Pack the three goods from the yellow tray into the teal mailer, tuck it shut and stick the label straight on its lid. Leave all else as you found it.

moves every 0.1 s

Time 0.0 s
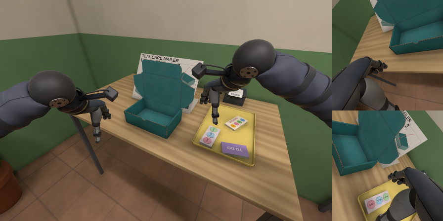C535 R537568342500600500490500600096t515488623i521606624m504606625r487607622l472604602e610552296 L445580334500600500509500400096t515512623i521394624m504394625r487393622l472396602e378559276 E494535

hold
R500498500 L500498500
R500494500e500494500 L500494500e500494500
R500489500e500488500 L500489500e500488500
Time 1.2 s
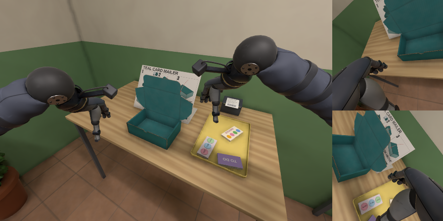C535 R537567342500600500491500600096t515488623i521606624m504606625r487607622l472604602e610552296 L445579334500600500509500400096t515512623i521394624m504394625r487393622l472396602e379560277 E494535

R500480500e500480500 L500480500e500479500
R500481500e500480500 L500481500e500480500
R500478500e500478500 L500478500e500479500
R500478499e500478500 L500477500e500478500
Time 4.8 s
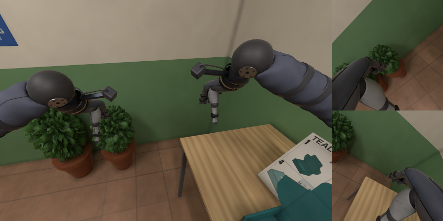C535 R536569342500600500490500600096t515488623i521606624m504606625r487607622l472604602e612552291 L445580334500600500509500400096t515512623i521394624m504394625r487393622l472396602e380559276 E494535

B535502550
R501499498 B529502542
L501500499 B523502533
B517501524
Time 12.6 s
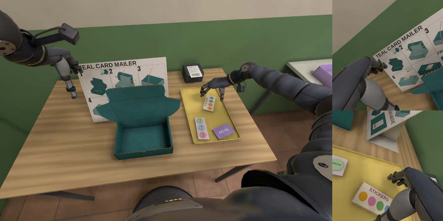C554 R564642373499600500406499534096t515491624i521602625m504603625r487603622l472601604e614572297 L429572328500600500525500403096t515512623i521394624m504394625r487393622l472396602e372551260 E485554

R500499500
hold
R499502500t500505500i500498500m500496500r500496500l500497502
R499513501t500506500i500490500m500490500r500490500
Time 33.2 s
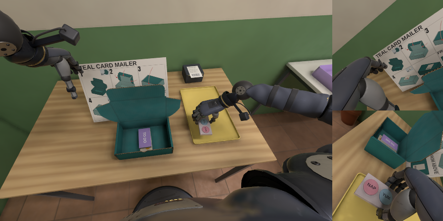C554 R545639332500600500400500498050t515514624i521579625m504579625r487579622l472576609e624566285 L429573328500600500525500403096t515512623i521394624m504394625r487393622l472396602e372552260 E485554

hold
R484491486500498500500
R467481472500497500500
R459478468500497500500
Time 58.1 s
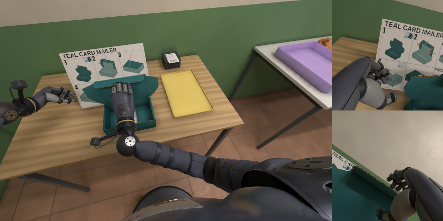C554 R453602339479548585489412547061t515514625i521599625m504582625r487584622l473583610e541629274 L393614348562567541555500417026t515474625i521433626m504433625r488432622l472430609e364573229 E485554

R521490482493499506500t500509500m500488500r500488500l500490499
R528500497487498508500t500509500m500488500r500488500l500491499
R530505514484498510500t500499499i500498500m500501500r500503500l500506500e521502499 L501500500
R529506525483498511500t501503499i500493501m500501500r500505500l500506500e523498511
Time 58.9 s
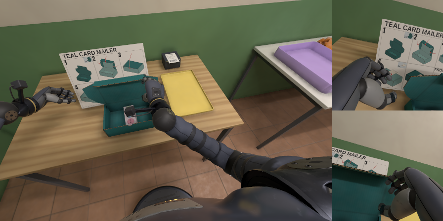C554 R477606351455571554507443582037t515524624i521584625m504568625r487571622l472572610e561627279 L393614348562567541555500417026t515474625i521433626m504433625r488432622l472430609e364573229 E485554

R529507526483498511500i500488500r500497500e526491511
R529507527482498511500i500488500
R529508527482497511500i500488500
R529509527482497511500t500505499i500500499m500499500
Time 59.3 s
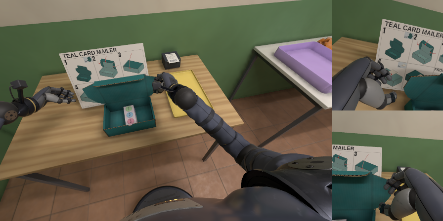C554 R489610362441574532512468594028t515526624i521570625m504567625r487568622l472570610e573622284 L393614348562567541555500417026t515474625i521433626m504433625r488432622l472430609e364573229 E485554

R529508527482498512500t500501500i500498500m500500501
R529508527482498512500t500502500i500498500m500499500
R529509527482498511500t501505499i500493500m500498499
R517507523486496510500t500499500i499500500m500500499 L505500503501502498500
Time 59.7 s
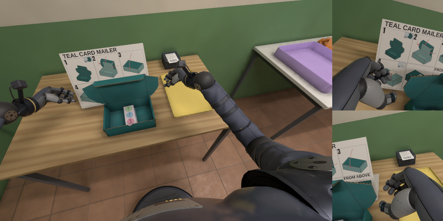C554 R501613373428568511511497599021t515530624i521567625m504566625r487568622l472570610e583616289 L393614348562567541555500417026t515474625i521433626m504433625r488432622l472430609e364573229 E485554

R493503514494493509500i500499500m500501500e500492511 L515501511502506496500
R476501506499492507500 L522501516503507495500
R472502501500494506500 L522501514503506495500
R474501498500495505500 L521501510503505496500
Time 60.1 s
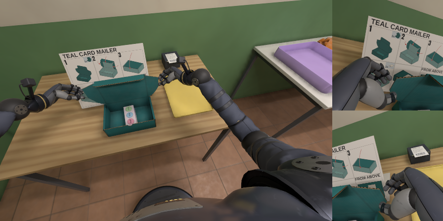C554 R491614375420560500501501600025t515527624i521567625m504567625r487568622l472570610e580614293 L403614354570561537547500412026t515474625i521433626m504433625r488432622l472430609e367576234 E485554

R477500497500496504500t500499500 L521500508502505496500
R483500497500497503500 L518500506501503497500
L509500503
R498500500
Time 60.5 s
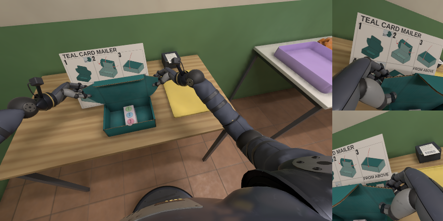C554 R485614374418557497497501600026t515526624i521567625m504567625r487568622l472570610e576615294 L408614356574558535544500410026t515474625i521433626m504433625r488432622l472430609e368579238 E485554

hold
hold
hold
Rt500502500i500497500m500497500r500496500l500496500 Lt500496500i500504500m500504500r500504500l500504500
Rt500504500i500496500m500495500r500494500l500495500 Lt500494500i500505500m500505500r500505500l500505500
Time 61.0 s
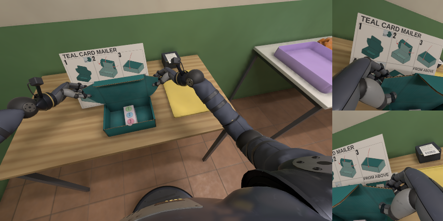C554 R485614375418557498497501600025t515527624i521566625m504566625r487567622l472569610e575615294 L408614356574558535544500410024t515473625i521434626m504434625r488433622l472431609e368579238 E485554

Ri500495500l500494500 L500500500i500506500m500505500r500505500l500505500
Rt500504500i500495500m500495500r500494500l500494500 Lt500495500i500506500m500505500r500505500l500506500
Rt500503500i500495500m500495500r500494500l500494500 Lt500495500i500506500m500505500r500505500l500506500
Rt500503500i500495500m500495500r500494500l500494500 Lt500495500i500506500m500505500r500506500l500506500
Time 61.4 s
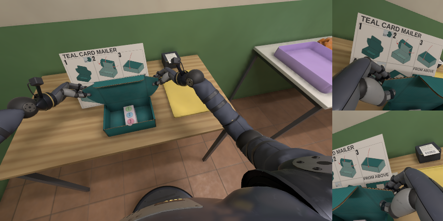C554 R485614375418557498497501600013t515531624i521560625m504560625r487560622l472561610e575615294 L408614356574558536544500410010t515466625i521441626m504440626r488439622l472439609e368579238 E485554

Rt500503500i500495500m500495500r500494500l500494500 Lt500495500i500506500m500505500r500506500l500506500
Rt500504500i500495500m500495500r500500499l500494500 Lt500495500i500506500m500505500r500506500l500506500
Rt500504500i500495500m500495500 Lm500506500r500500499
Rt500504500i500495500m500495500 Lt500496498i500503498m500501499r500502499l501505500
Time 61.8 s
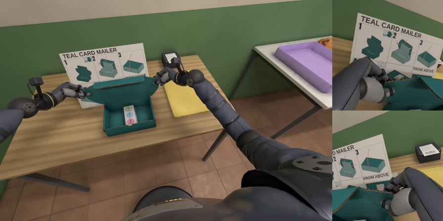C554 R485614375418558498497500600003t515536624i521554626m504554626r487557621l472554610e575615294 L408614356574558536544500410001t515463625i521448626m504446626r487444622l472446610e368579238 E485554

Rt500504500m500499500 Lt501490496i500505497m500501498r500503499
Rt500503499i500498499m500499499l501496500 Lt501484494i499507497m500503498r500502499
Rt501509497i499496498m500497498 Lt502484494i499507497m500504498r501503499
Rt501514495i499493497m500495497r501499500
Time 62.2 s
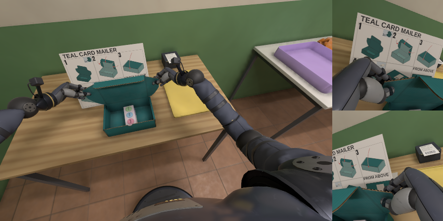C554 R485614375418557497497501600000t515537624i521551625m504554626r487558621l472550610e575615294 L408614356574558535544500410000t515461624i521448625m504446625r487444622l473449610e368579238 E485554

Rt501514495i499492497m500494497 Li500508497l500501500
R501500496501505501500i499491497m501493497 L501501497501495499500
R501501492501511503500r500499500 L504501493501489498500i499508497e499506487
R500501489500514503500 L506501490501487497500e504519483
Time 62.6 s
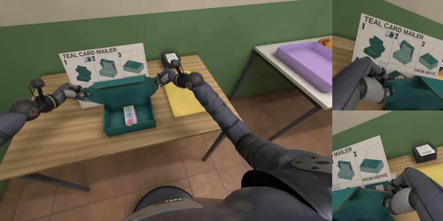C554 R485614373417556505505500600000t515538624i520551626m504553626r488557621l473549610e574618290 L409614355571557542550500414000t515461624i522449625m504446625r488444622l473450610e368580236 E485554

R498501488500516504500 L508501490502484496500e512535482
R496501488501518505500 L509501491503482496500
R494501487501520505500 L511501492504480496500
R492501486501521505500e466518468 L513501492505478495500
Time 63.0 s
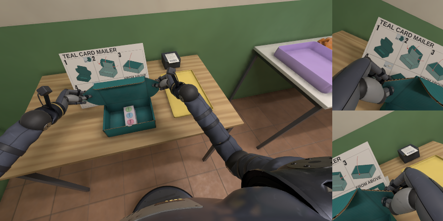C554 R485614370418551528532499595000t514539624i520551626m504553626r488557621l473549610e563627278 L411614351560552561571501430000t515460624i521448625m504446625r488444622l473450610e374596228 E485554

R490502486502521506500e472512474 L514501493505478495500
R488502487503522505500e473508479 L515501494505478496500
R486502488502522504500e471505484 L517501496505478497500
R484501488502521504500e471502489 L517501497505478497500t502487496i499511496
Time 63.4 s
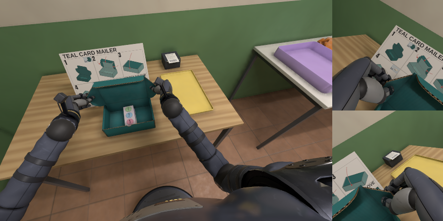C554 R483614366429544555561500579000t515539624i520552626m504552625r488557621l473549610e552631268 L415614349538544581590501457000t515460624i521447626m504446624r488446621l473450610e392616227 E485554

R483502489503521504500e472500496 L518501498505478498500
R482501491504522504500e472497503 L520501500504478498500
R485500494503516503500i500489495m500496498r500499500e478496506 L517500501503484499500
R491500497501507501500e489497504 L509500502502492499500
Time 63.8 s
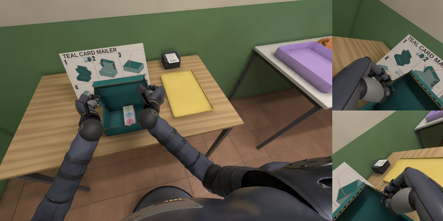C554 R478614362447538576582500558000t516538624i520552626m504551624r488556621l473549610e541631268 L421614348513538592599500486000t516460624i520445626m504447624r488447621l473450610e413627232 E485554

hold
Rt500514495m500498500r500499500 L503500500500501500500
Lt500487495i500513495
Rt500513495i499490496 Lt500488495i500512495m500502499
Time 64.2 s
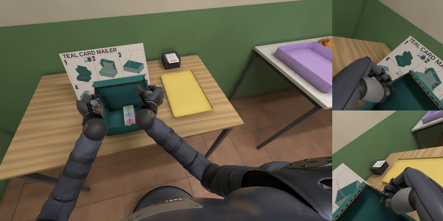C554 R478614362448538577583500556000t516538624i521553626m504551625r488555621l473549610e540630269 L421614349511538592599500488000t516460624i520446626m504447624r488447621l473450610e415628232 E485554

R497498499500498500500t500506498i499495498m500499499 L503499500500502500500t500494498i500506498m500501500
R497496498501496501500t500499500i500500499m500500499r500501500e509500506 L503497498500504500500t501500500i499500500m500499500
R496496495501492501500t500498500i500501500m500501500r500502500l500502500e519499511 L506497497500508499500t500501500i499498500m500498500r500498500l500498500
R493498492500488500500t500497500i500502500m500503500r500504500l500504500e526498515 L510499496500511499500t500503500i500498500m500497500r500496500l500496500
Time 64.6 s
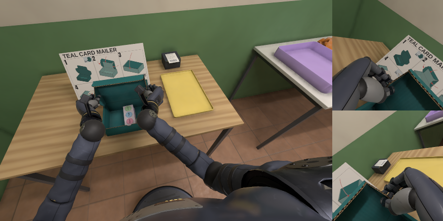C554 R477613361444537574580500560003t516537624i521556626m504553625r488556621l473549610e544630271 L422613348516538591598500482002t516461624i519442627m504445625r488446621l473450610e412627231 E485554

R491499491500485500500t500496500i500502500m500503500r500505500l500505500e527497514 L512499496500514500500t500504500i500498500m500497500r500495500l500495500
R490499492500484500500t500492500i500509499m500509500r500509500l500513501e524497509 L513500497500516500500t499509500i500491500m500492500r500491500l500490500
R500498494497484497500t499484500i500515498m500516500r500512500l500521500e527496509 L502499494496516501500t499516499i500487498m501487500r500489500l499481500
R518497497494486492500t499484499i500513497m500514499r500510500l500516499e534493514 L485497488491514504500t499516499i502488497m501486500r500490500l500483500
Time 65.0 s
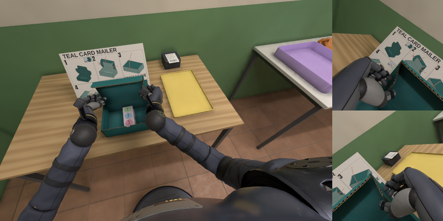C554 R474613357430540559565500576024t516527624i521568626m504564625r488566621l473564610e556629275 L426613346535540585592500462024t515472625i519429627m504436625r488437621l472438610e402622226 E485554

R532496502492486489500t499494500i500509498e544488519 L471496487488514506500t500507500i502494496m500493500r499492501
R538497506493484489500t500501500i500502499m500502500l500504499e552481521 L464497489488515507500i502499497l500495499
R538497511495482490500t500504501i500497501m500499501e557474521 L462497492490518507500t500497500i500504500
R534498513495481491500i500495501e556468520 L464498496492520505500i500505502r500499500l500499500
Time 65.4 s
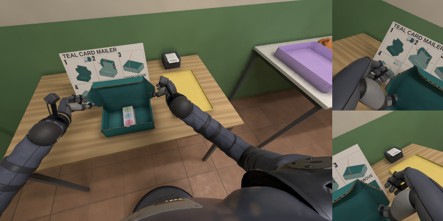C554 R489612359426556538545499589038t515521624i521575624m504572625r488571621l473574609e578621284 L412613340548557567581501441037t515479624i521425624m504428625r487429622l472426609e378602221 E485554

R524499514497479494500t500501500e548465518 L472498501495521503500
R512500515498478498500 L482499508497522501500
R504500515499479500500 L489500511499521500500e484464513
R501501514500481501500 L491500512500518500500e491477515
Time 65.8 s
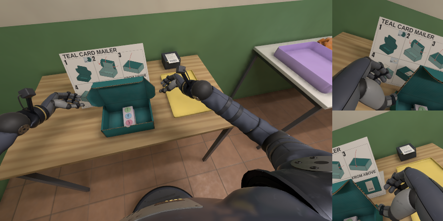C554 R495612364422561511515500599034t515522624i521571625m504571626r488571621l473574609e594607291 L404613342565561545558499418034t515478624i521429626m504428625r487428622l472426609e367582222 E485554

R500501512500483501500 L493501511501516500500e498492516
R497501512499482502500 L496501512501518498500
R495501513499480503500 L499501514501520497500
R491502516499479504500e488491518 L503500517501521495500
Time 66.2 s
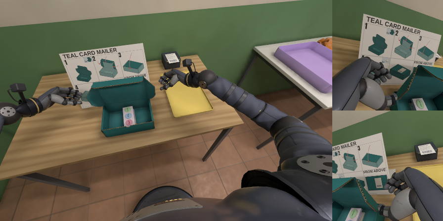C554 R494612369420559488486501599034t515522624i521571625m504571626r488571621l473574609e598597299 L402613347576559527534499406034t515478624i521429626m504428625r487428622l472426609e368583231 E485554

R487502516498479507500e473505517 L507501520502522492500
R480502512497480510500 L512501520502521490500
R476501507496482510500 L518502517502518490500
R474501501496485509500 L522501513502514491500
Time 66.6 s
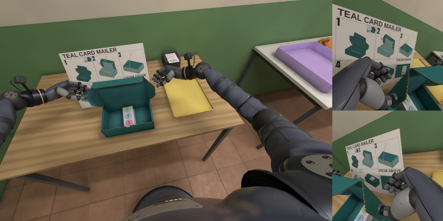C554 R487613373421548462458501591034t515522624i521571625m504571626r488571621l473574609e584600306 L408613354588547503504499400034t515478624i521429626m504428625r487428622l472426609e378591249 E485554

R475501496497491508500 L523501508501509492500
R476501494498496506500 L523500506500505494500
R477500493498498504500 L523501505499502496500
R482500494 L519500503
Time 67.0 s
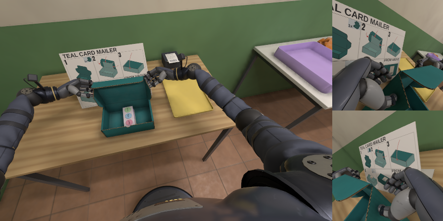C554 R476613371421538453449500586035t514521624i521571625m504571626r488571621l473574609e573603308 L418613357592538494494500400034t514478624i521429626m504428625r487428622l472426609e384594257 E485554

R491500497t501501500 L510501501500500499500
R497500499t501502500 L503500500t501500501
L501500500
Rt502503500 Lt502500501
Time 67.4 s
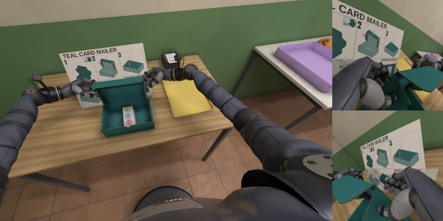C554 R474613370421538452449500586036t514521624i521571625m504571626r488571621l473574609e572603308 L420613357593537494494500400034t514478625i521429626m504428625r487428622l472426609e385595258 E485554

hold
hold
Rt502504500 Lt502500500
R499500499500501501500t502505500m500498500r500499500l500498500 Lt502498500i500502500m500501500r500502500l500501500
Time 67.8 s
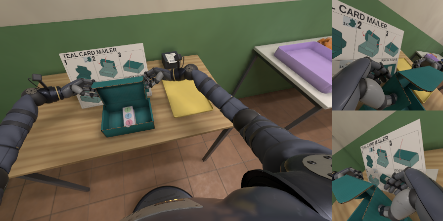C554 R474613370421538452449500586035t514521625i521571625m504571626r488571621l473574609e572603308 L420613357593537494494500400034t514478625i521429626m504428625r487428622l472426609e385595258 E485554

R496500496500503501500t501507500i500496501m500494500r500496500l500495500 L503500500500499500500t501498500i500506500m500505500r500505500l500505500
R491500491500506500500l500495500 L506500500r500505500
R488500491500506500500t501501500i500495500m500494500r500496500l500495500 L508500501i500506500m500505500r500505500l500505500
R486500494t501499500i500493500m500494500r500496500l500495500 L511500503t501500500i500506500m500505500r500505500l500505500
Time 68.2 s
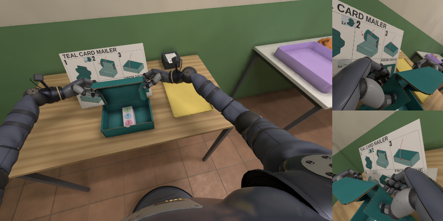C554 R471613368418537458454500589025t514527625i521567626m504565626r488567621l473569609e574605307 L422613358593537495494500400027t514476625i521435626m504433625r487434622l472431609e385595257 E485554

R487500498i500493500m500494500r500496500l500495500 L511500504i500506500m500505500r500505500l500505500
R489500500i500493500m500497500r500496500l500496500 L510500505i500500499m500505500r500505500l500506500
R491500500i500493500m500501500r500496500l500496500 L508500505m500505500r500506500l500506500
R492500500t502505499i500497499m500499499r500493500l500493500 L507500504m500505500r500506500l500506500
